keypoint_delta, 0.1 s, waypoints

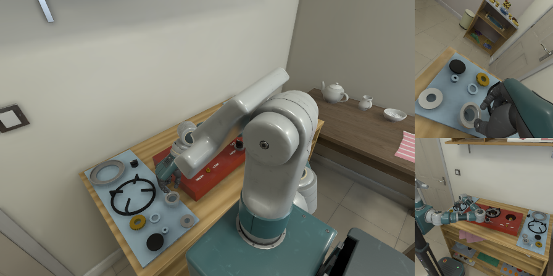R -156 609 494, 0 100 1, -82 0 -57, 9, tips 15 30 124, 15 64 125, 6 44 74, -10 40 66, -21 39 60. Base. Camera 1558, -2 61 79, 100 4 0

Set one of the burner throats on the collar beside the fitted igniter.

R499504494502500502495500496t500501500i500500500m500500500r500500499l500500500 B500500500
